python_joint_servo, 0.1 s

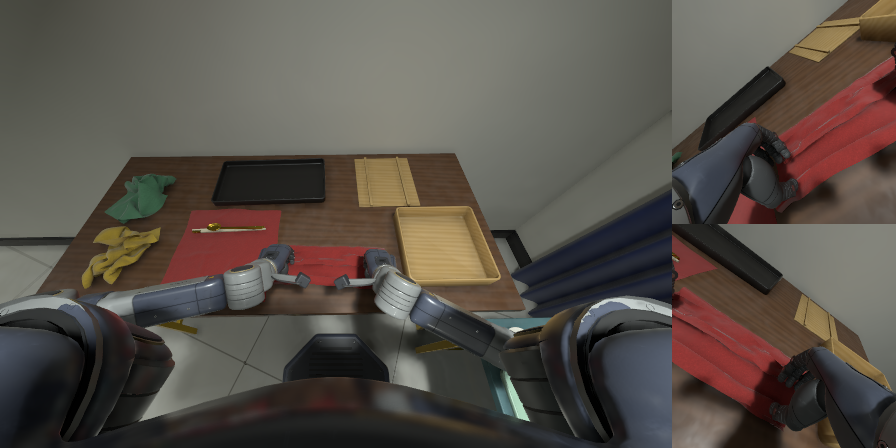R joints 81 32 -138 123 -13 -80 69, 332 -92 50, 1 5 -100, 100 -5 1, 31, tips 15 24 125, 21 70 125, 4 70 125, -13 71 122, -27 72 109. L joints 70 58 -135 124 0 -67 83, 346 140 51, 1 -5 -100, -100 5 -1, 31, tips 15 -24 124, 21 -70 126, 4 -70 125, -12 -70 122, -28 -72 109. Torso joints 645. Base. Head 0 57. Camera 102 1 672, 54 0 -84, 0 -100 0
right.servo_j([1.415, 0.559, -2.408, 2.145, -0.220, -1.402, 1.204])
right.gripper.move(0.031)
right.move_thumb(0.015, 0.024, 0.125)
right.move_index(0.021, 0.070, 0.125)
right.move_middle(0.004, 0.070, 0.125)
right.move_ring(-0.013, 0.071, 0.122)
right.move_little(-0.027, 0.072, 0.109)
left.servo_j([1.224, 1.005, -2.352, 2.172, -0.001, -1.169, 1.440])
left.gripper.move(0.031)
left.move_thumb(0.015, -0.024, 0.124)
left.move_index(0.021, -0.070, 0.126)
left.move_middle(0.004, -0.070, 0.125)
left.move_ring(-0.012, -0.070, 0.122)
left.move_little(-0.028, -0.072, 0.109)
torso.move(0.645)
base.move(0.000, 0.000, 0.000)
head.move(0.002, 0.999)

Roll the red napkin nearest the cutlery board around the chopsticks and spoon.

right.servo_j([1.414, 0.558, -2.407, 2.146, -0.221, -1.404, 1.203])
right.move_ring(-0.013, 0.070, 0.122)
right.move_little(-0.028, 0.072, 0.110)
left.servo_j([1.224, 1.003, -2.353, 2.171, -0.004, -1.170, 1.442])
left.move_thumb(0.015, -0.025, 0.124)
left.move_index(0.021, -0.069, 0.126)
left.move_ring(-0.012, -0.071, 0.122)
left.move_little(-0.028, -0.071, 0.109)
